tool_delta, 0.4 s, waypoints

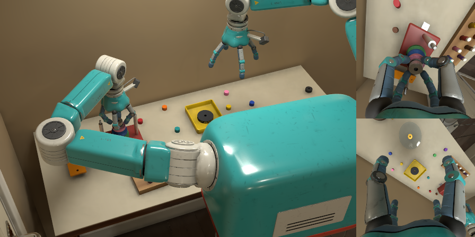R 168 925 1167, 0 100 0, -97 0 -26, 126, tips 0 -73 123, 72 0 123, 0 72 123, -72 0 123. L -194 1089 1067, 1 100 0, 100 -1 0, 35, tips 0 24 122, 24 0 123, 0 -24 123, -23 0 122. Base. Camera 1230, 0 71 70, 100 0 0

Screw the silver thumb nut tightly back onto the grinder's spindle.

R500500500 L500500500500499392501t500500501i500500500m500499501r499500501 B500500500
